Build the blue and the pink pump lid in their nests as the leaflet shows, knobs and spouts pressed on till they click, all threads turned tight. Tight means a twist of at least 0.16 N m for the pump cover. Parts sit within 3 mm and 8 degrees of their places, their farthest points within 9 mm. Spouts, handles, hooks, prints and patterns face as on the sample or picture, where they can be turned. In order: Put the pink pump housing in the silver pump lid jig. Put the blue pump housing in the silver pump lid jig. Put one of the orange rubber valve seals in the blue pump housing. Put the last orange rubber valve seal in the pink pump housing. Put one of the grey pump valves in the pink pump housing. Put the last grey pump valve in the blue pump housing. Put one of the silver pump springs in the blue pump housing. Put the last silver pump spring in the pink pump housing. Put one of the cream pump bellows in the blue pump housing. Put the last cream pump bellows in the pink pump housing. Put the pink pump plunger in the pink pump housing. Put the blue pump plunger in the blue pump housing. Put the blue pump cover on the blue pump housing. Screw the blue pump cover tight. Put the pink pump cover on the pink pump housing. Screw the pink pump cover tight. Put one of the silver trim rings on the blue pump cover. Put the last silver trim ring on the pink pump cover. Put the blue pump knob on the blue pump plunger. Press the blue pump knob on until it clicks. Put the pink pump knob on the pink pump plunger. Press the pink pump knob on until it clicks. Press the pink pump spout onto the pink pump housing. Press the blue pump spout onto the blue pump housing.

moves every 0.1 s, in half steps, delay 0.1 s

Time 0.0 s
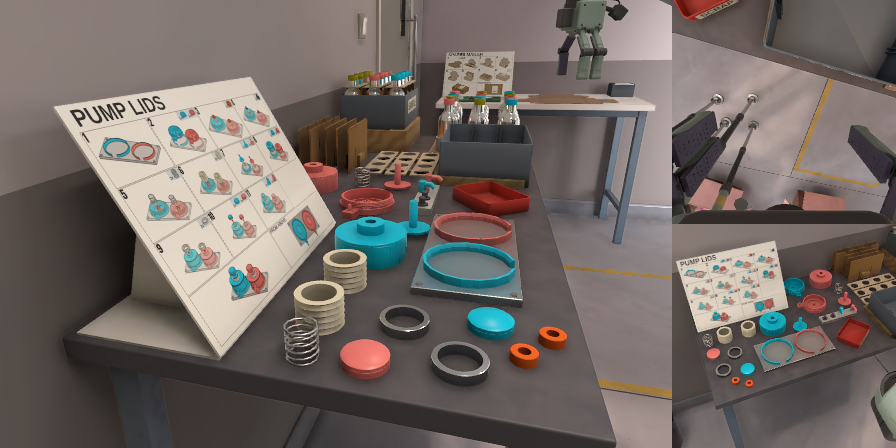C520 R627517517500600500503500600120e702498487

hold
B503498500
B511491500
B522482500
B534473500
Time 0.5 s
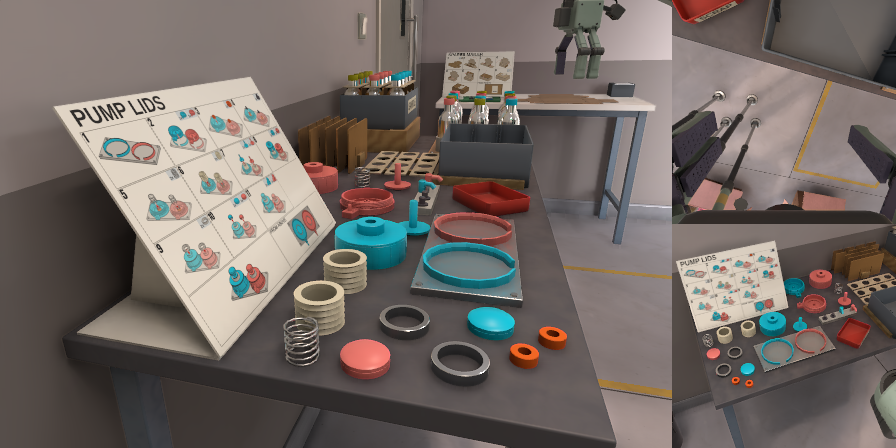C520 R625517518500600501503500600120e701498488

B542467500
B546463500
B549461500
B549462500
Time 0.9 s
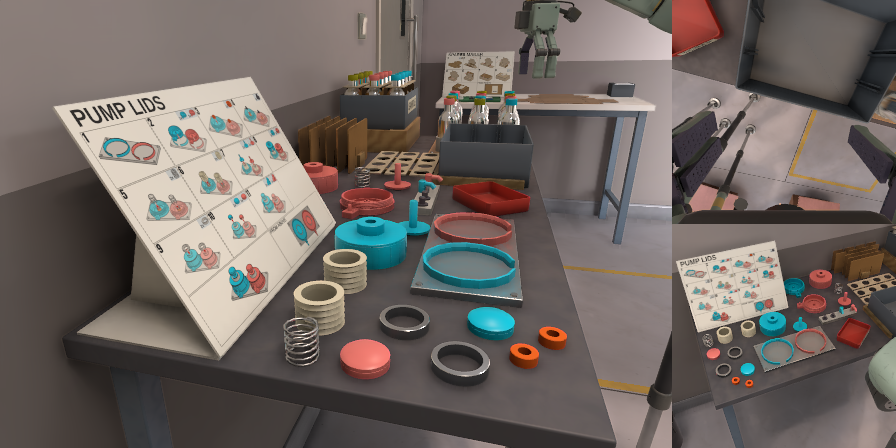C520 R608517533500600500503500600120e685498501

B544465500
B537470500
B527478500
B517487500
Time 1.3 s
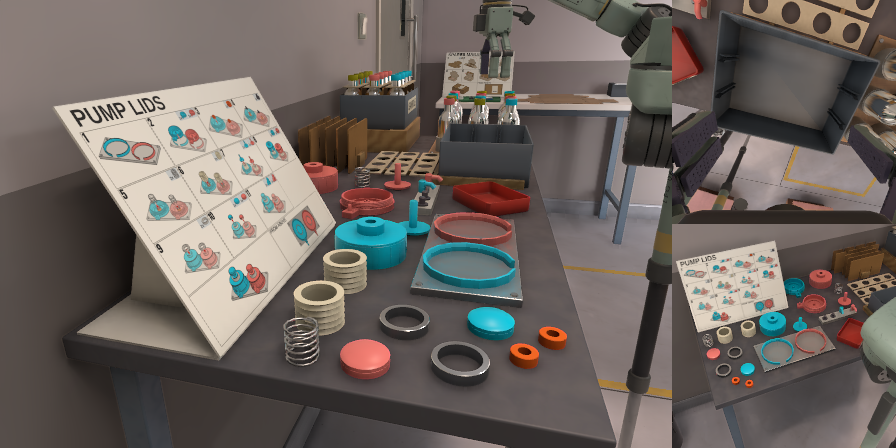C520 R591517548500600500503500600120e667498516

hold
hold
hold
hold
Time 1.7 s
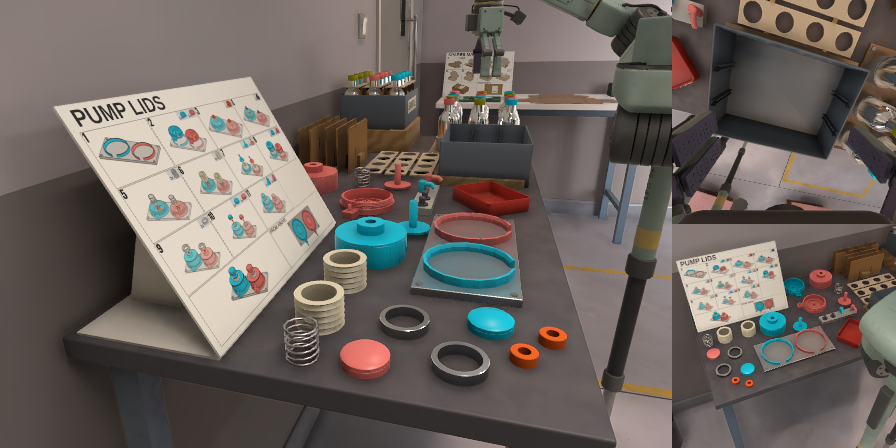C520 R589517549500600500503500600120e663498520

hold
hold
R484508485500506500500
R467518471500514500500e487508509
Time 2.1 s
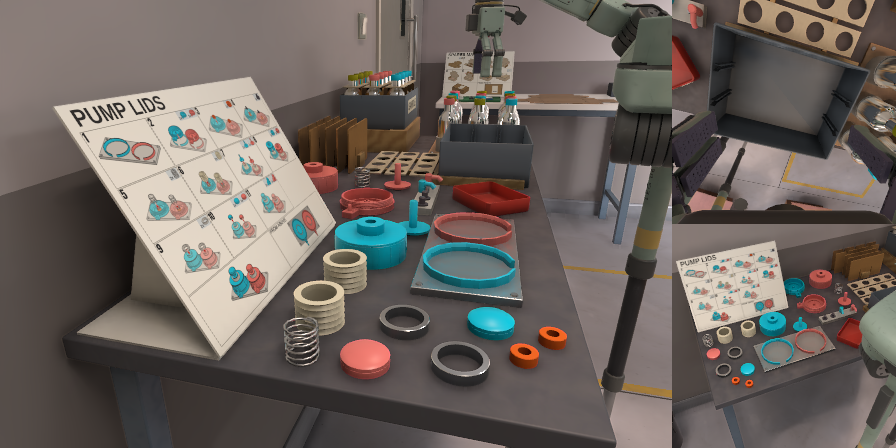C520 R588517549500600500504500600120e663498519

R449528455500522500500
R438532446500528500500
R429536437500532500500
R423540433500532500500
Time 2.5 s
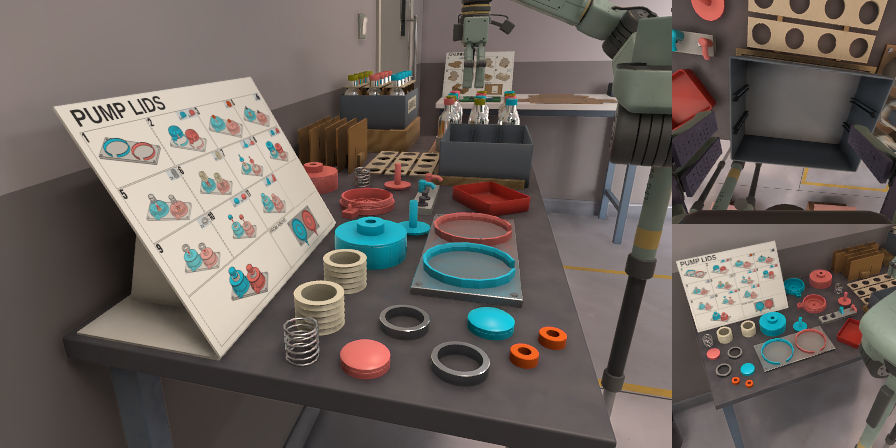C520 R577523540500600501520499598120e659498521

R421542429498534500500
R421540431498534502500
R423540431500534502500e441496514
R423540431500534502500e430514521
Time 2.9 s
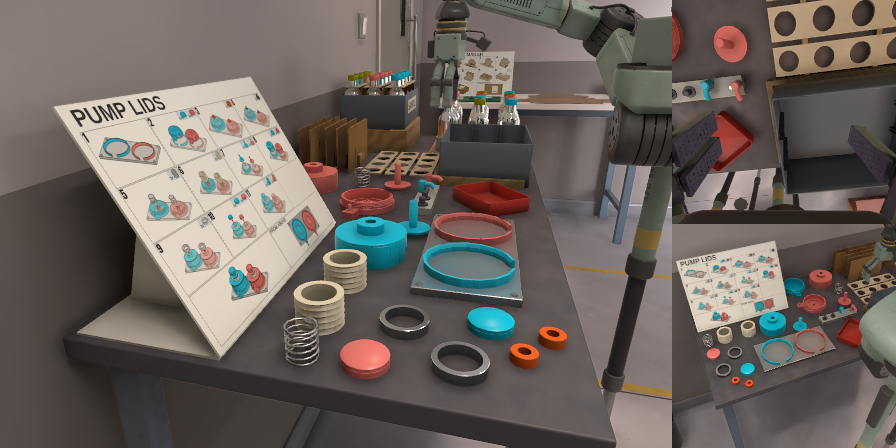C520 R561532525500600500543500590120e649496524

R421542429498534502500e426516519
R421542431498534502500
R423540433500534500500
R423540431500534500500e416504502
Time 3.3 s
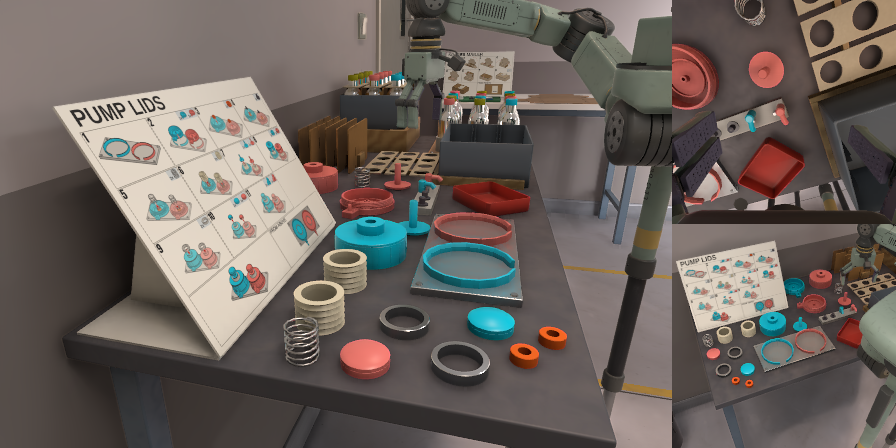C520 R545540511500600500564500577120e634497527

R423542431500534502500e408518503
R421542431498534502500
R421540429500534502500e405520493
R423540433500534502500e407530491
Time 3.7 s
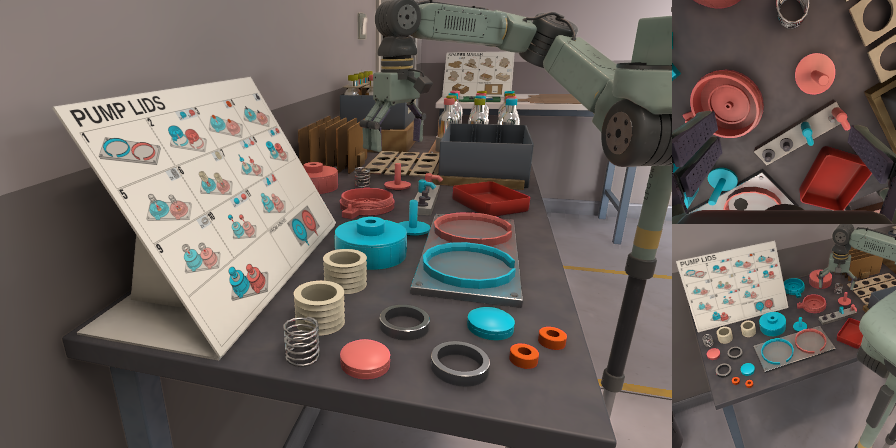C520 R529549497501600500581499559120e615499527

R427540437500532502500
R438536446500526502500
R456532460500520502500
R469528475498514502500
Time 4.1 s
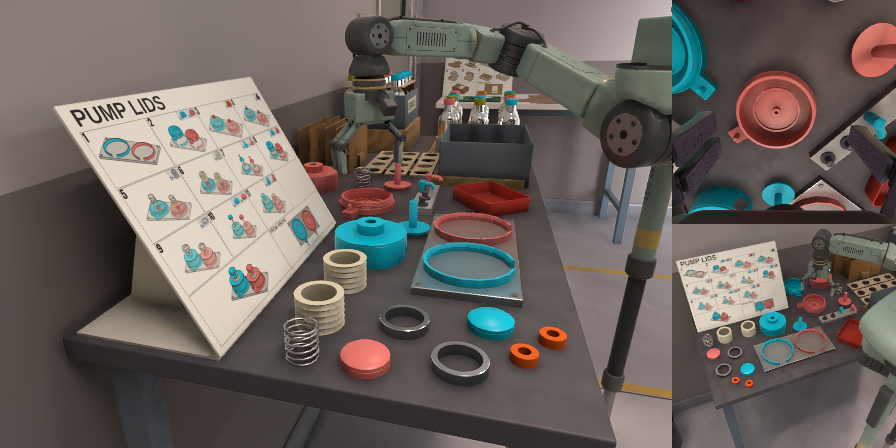C520 R515557484501600501591499541120e597503524

R485516489
hold
hold
R500500500500500500500
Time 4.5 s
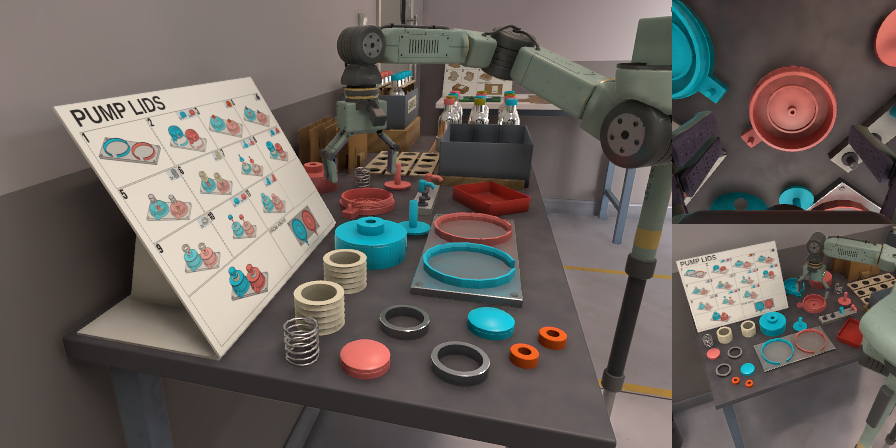C520 R512560482500600500593500537120e593505522

R500500500
R502502500
R504512504
R508528503
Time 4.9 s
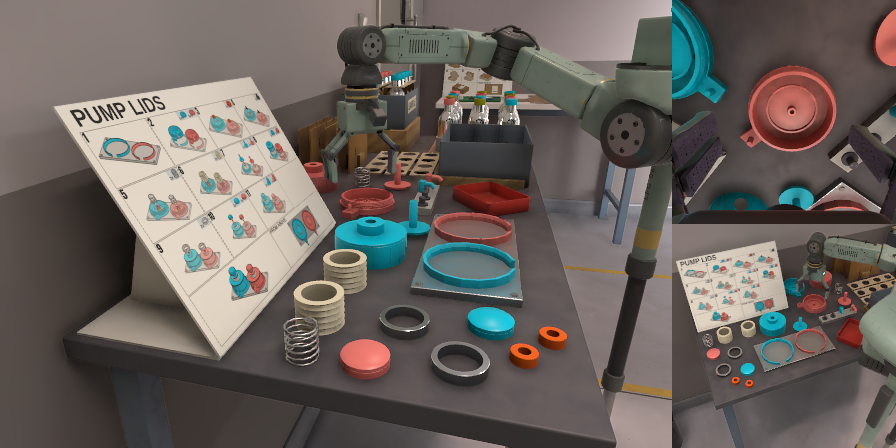C520 R512560482500600500593500537120e593505522

R511540505
R510542503e511512509
R508536503
R504528502
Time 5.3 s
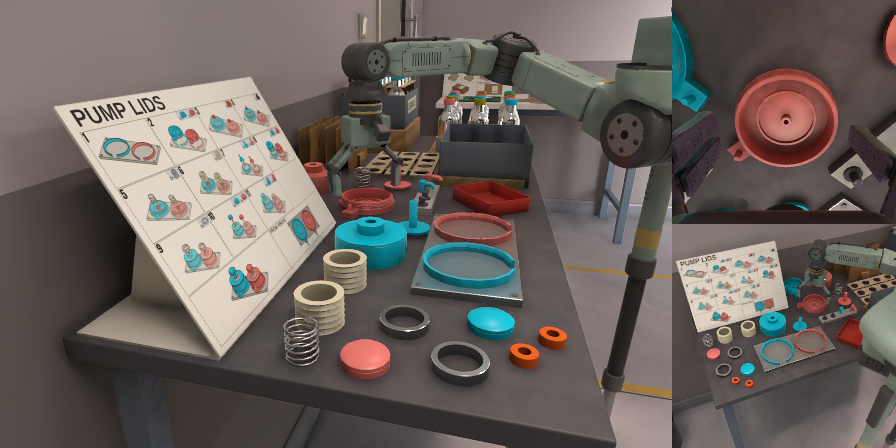C520 R514568483500600500593500537120e594508524

R502516502
R500506500
hold
R500500500500500500479
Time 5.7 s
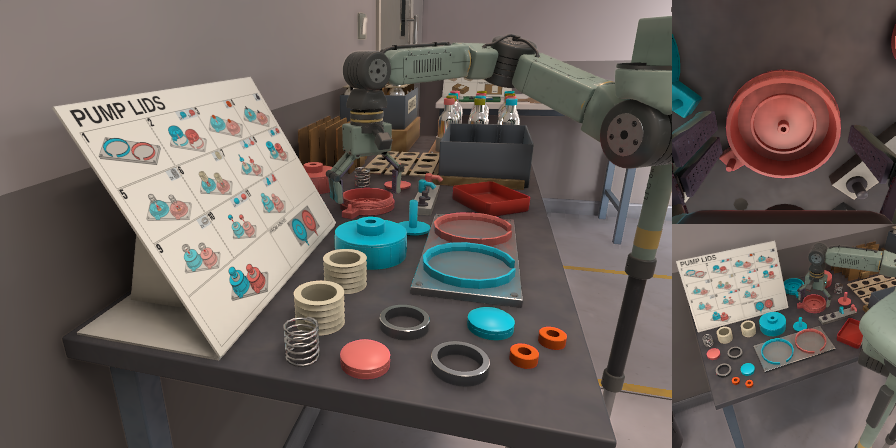C520 R515571483500600500593500537120e595509525

R500500500
hold
hold
hold
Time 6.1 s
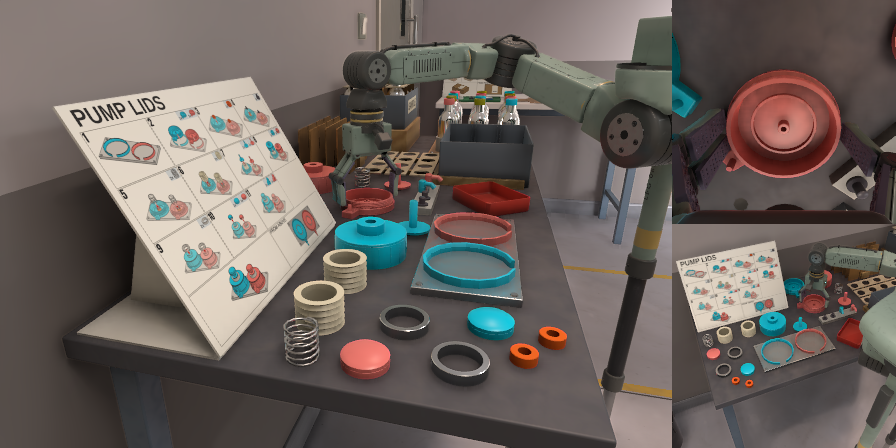C520 R515571483500600500593500537103e595509525

hold
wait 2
R500478500
R502456498500498500500
R505442493500492500500
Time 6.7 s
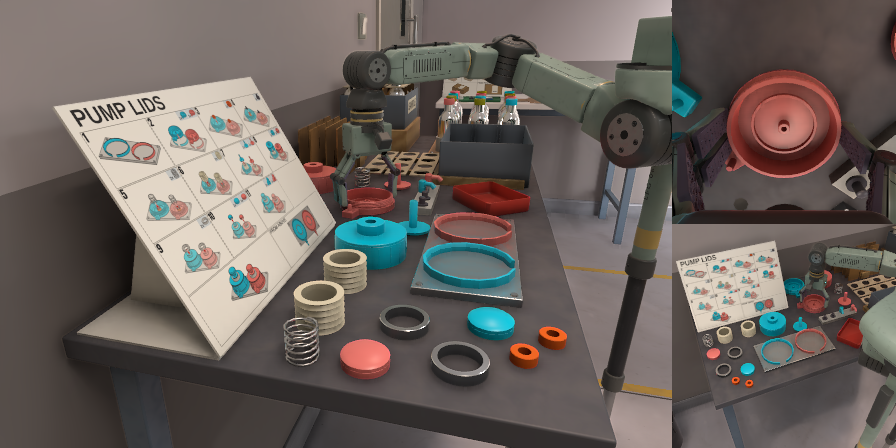C520 R515570483500600500593500537102e595509525

R511446489500486500500
R517458484500480500500e508478495
R522472478500474500500
R525480471500468500500
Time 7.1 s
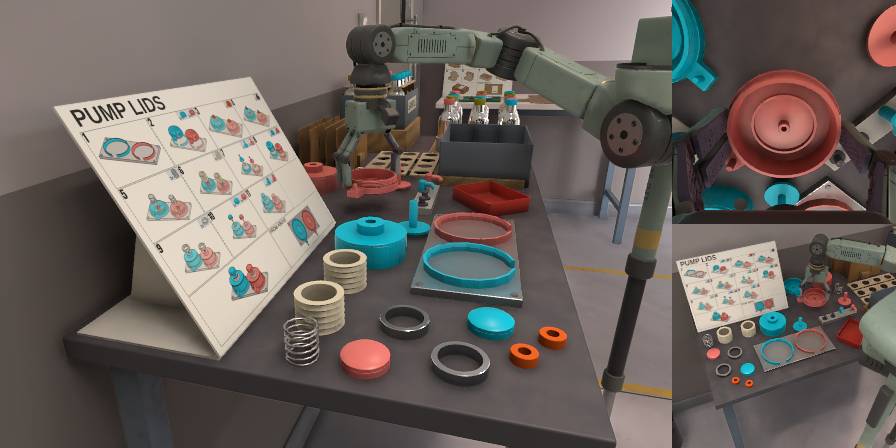C520 R517559481500600500589500545102e596504524

R527482469500464498500
R531480469500460498500
R531480469500460500500
R531482467500462500500e506494499
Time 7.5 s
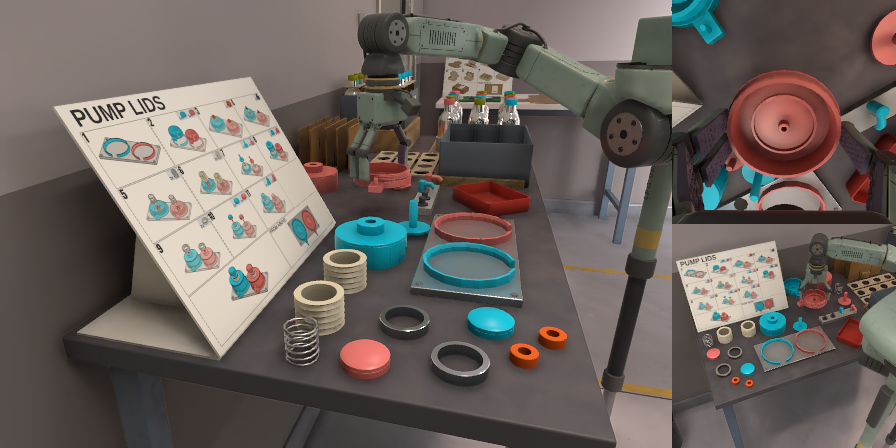C520 R522555475500600500575500566102e597504524

R529486467500462500500
R529492467500462498500
R531496469500462498500
R531498469500462498500
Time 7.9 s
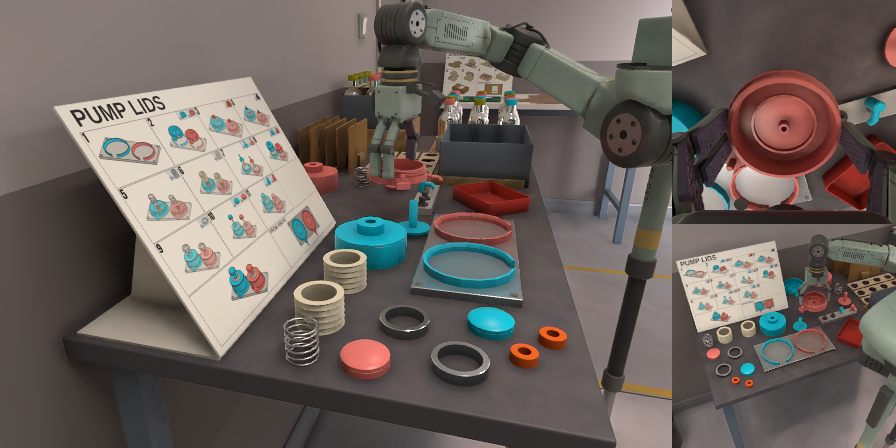C520 R529552468500600500554500584102e598504524

R531500467500462500500
R529500467500462500500e496504500
R529500467500460500500
R531500467500460498500
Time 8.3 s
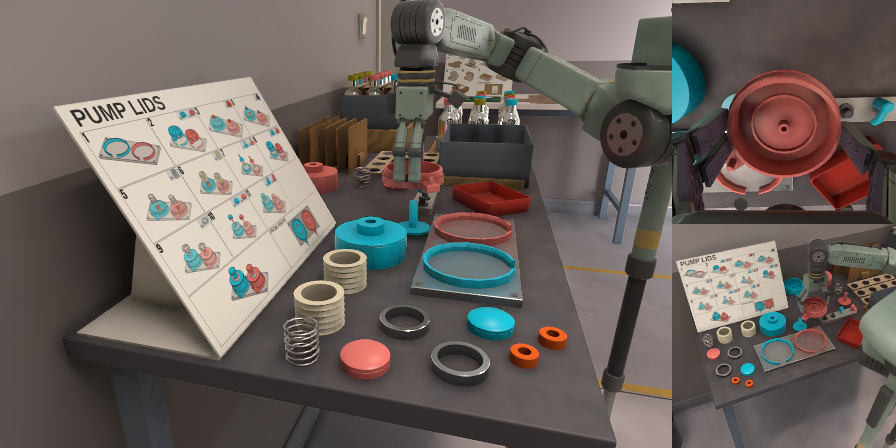C520 R535552461500600501529499596102e597506525

R531500467498462498500
R529500469498462500500
R529500469500462500500
R531500469500462500500
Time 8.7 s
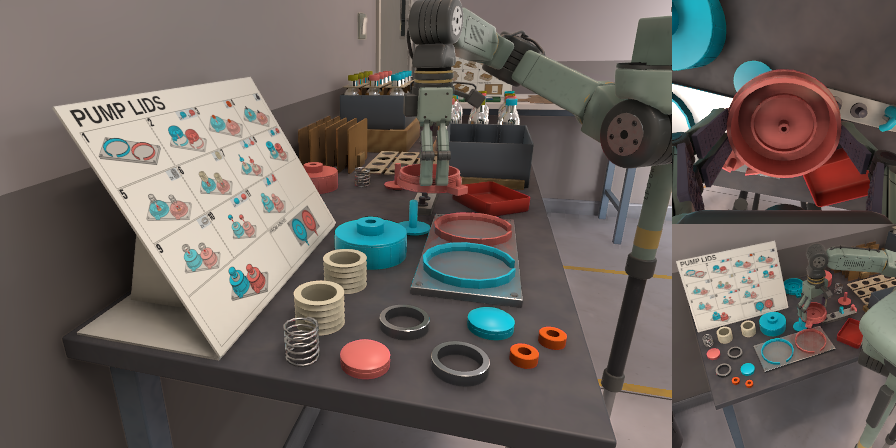C520 R541552454500600500501500600102e595508525

R531500467500462498500e485504495
R531500467500462498500e485502495
R529504467500462498500
R531512467500462500500
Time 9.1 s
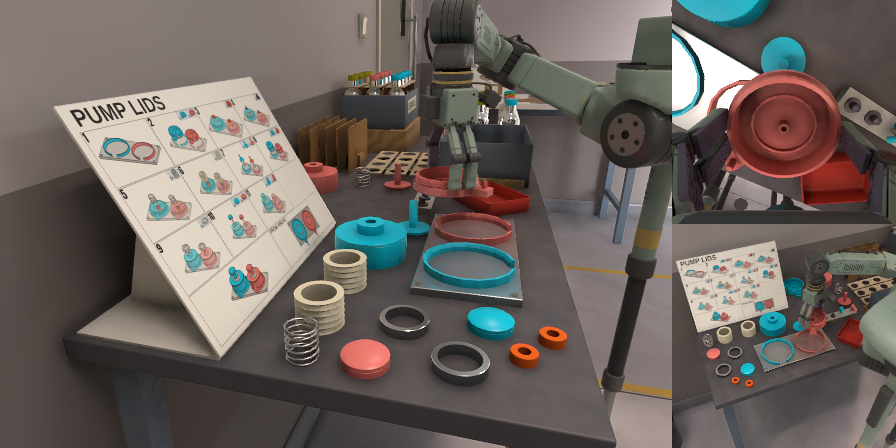C520 R548552448500600500474500597102e592509524

R529520469500462500500
R527524471500464500500
R526528473500468498500
R520528480500476498500
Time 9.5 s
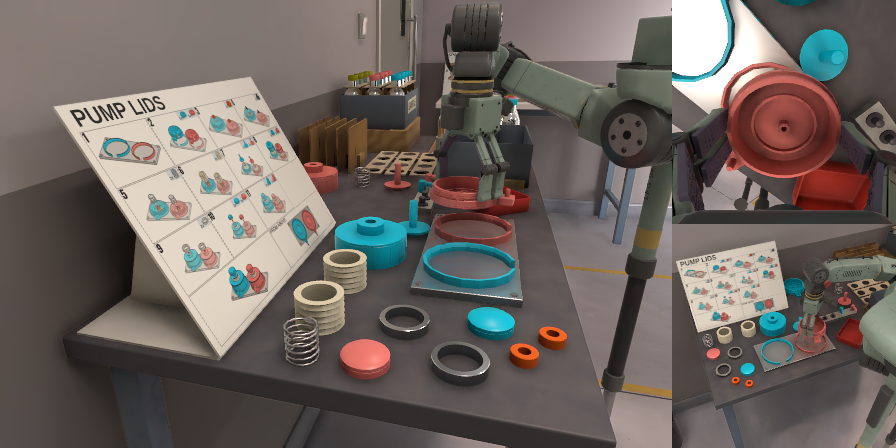C520 R554555441500600501449499586102e588513523

R513526487498484500500
R505514493498492500500
hold
R500500500
